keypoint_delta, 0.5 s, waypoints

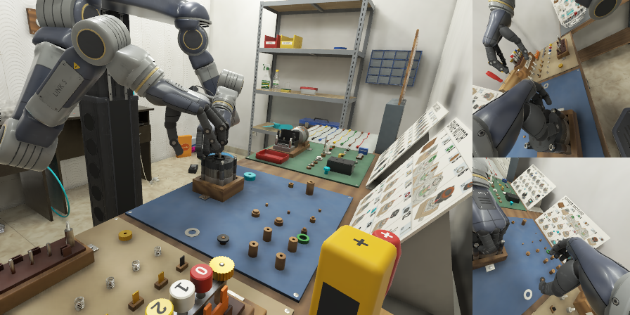R -66 150 510, 19 98 10, 98 -20 8, 63, tips 15 9 124, 21 87 125, 4 88 125, -12 87 122, -27 85 110. L -70 236 682, -8 99 -10, 22 11 97, 9, tips 17 -29 107, 18 -63 108, 7 -44 70, -10 -41 62, -22 -40 56. Base. Camera 332, 2 32 95, 100 -6 0

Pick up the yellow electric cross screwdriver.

R490492441571494539546467478t500498500i500498500m500499500r500499500l499503499 L511429509504501509506502499t500500499i499499499m500500504r500501503l500501502 B500500500
